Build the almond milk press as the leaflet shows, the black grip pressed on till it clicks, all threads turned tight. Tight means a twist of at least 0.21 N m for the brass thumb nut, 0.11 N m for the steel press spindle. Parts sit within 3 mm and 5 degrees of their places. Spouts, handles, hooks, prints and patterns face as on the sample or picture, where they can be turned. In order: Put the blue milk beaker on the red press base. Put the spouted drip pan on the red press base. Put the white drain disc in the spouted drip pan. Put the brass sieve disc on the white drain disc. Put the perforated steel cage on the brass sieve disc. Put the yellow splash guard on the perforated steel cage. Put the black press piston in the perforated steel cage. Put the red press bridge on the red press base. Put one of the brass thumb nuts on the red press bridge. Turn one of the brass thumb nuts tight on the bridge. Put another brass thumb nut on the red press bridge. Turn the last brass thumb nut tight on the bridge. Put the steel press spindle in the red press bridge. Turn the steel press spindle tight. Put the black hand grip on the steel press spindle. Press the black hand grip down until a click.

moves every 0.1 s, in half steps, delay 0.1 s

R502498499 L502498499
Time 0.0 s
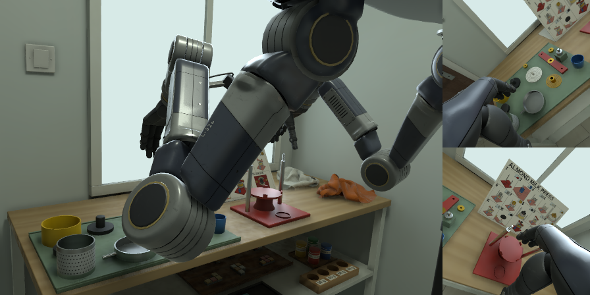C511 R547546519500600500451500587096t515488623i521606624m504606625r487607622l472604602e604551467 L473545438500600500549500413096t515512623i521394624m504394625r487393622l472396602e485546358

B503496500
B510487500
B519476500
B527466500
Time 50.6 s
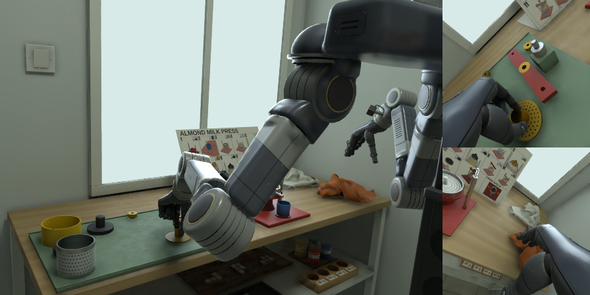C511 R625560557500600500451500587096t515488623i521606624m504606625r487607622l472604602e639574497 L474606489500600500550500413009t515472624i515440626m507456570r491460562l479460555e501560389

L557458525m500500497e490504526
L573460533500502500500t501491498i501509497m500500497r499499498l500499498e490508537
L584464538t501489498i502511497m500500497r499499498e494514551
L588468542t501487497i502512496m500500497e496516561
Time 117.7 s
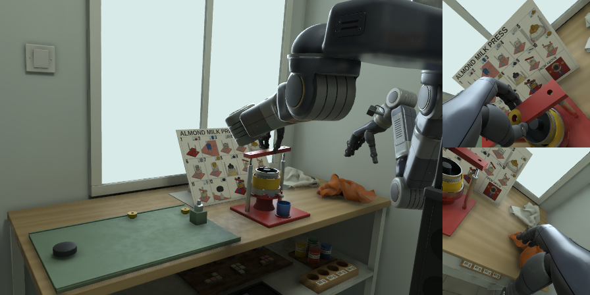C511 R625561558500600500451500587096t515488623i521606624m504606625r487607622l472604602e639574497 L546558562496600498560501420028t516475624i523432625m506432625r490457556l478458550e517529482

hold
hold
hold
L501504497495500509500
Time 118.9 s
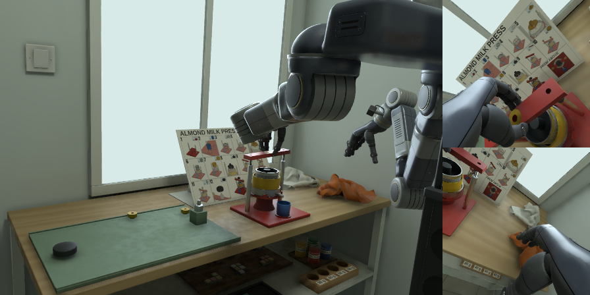C511 R625561558500600500451500587096t515488623i521606624m504606625r487607622l472604602e639574497 L546561562488599494560502420028t516475624i523432625m506432625r490457556l478458550e520529483

hold
L503494497
L502494499t502467487
L500494500
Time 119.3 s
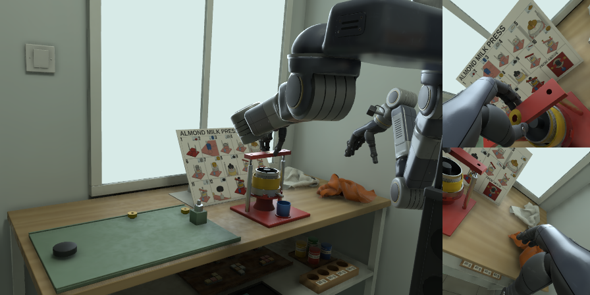C511 R625561558500600500451500587096t515488623i521606624m504606625r487607622l472604602e640574497 L546561563488599494560502420028t516475624i523432625m507432625r490457556l478458550e520528484

L498494501
hold
L497494497
L498496496
L498498495
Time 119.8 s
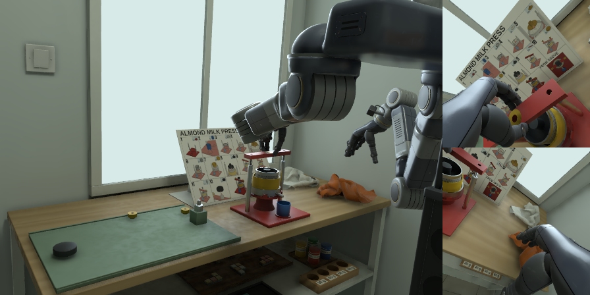C511 R625561557500600500451500587096t515488623i521606624m504606625r487607622l472604602e639574497 L546561563489599494560502420028t515475624i523432625m507432625r490457556l478458550e520528484

hold
hold
hold
L500508496
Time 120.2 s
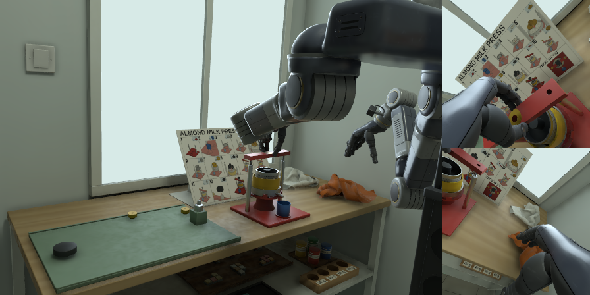C511 R625561558500600500451500587096t515488623i521606624m504606625r487607622l472604602e640574497 L546561563488599494560502420028t515475624i523432625m507432625r490457556l478458550e520529483

L500522496e499506498
L500524496e498506496
L499516498
L501506497
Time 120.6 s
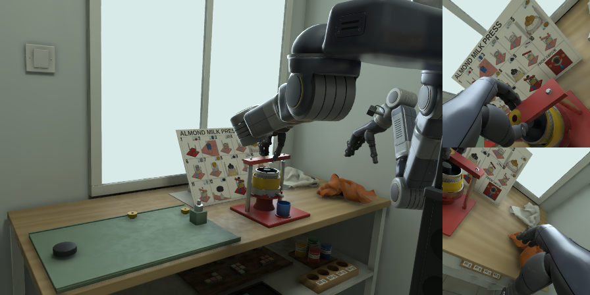C511 R625561558500600500451500587096t515488623i521606624m504606625r487607622l472604602e639574497 L546566563488599494560502420028t515475624i523432625m507432625r490457556l478458550e520531483

L500498496
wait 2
L498500496t501482495i499509498m499509497
Lt500499500i500500501m500501500
Lt500501500i500498500m500498500
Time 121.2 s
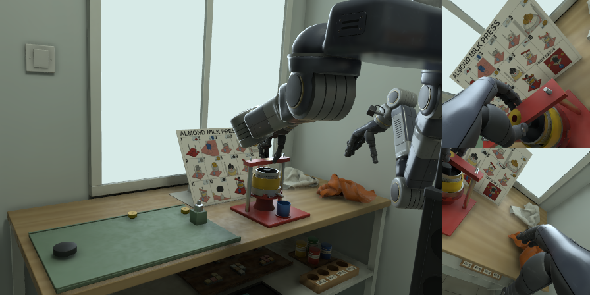C511 R625561557500600500451500587096t515488623i521606624m504606625r487607622l472604602e639574497 L546567563488599495560503420029t515475624i523432626m506432625r490457556l478458550e520531483

Lt500502500i500497500m500497500
Lt500503499i500497499m500496499
Lt500508500i500493500m500493500r500501502l500501501
Lt500506500i500495500m500495500r500504504l501502505
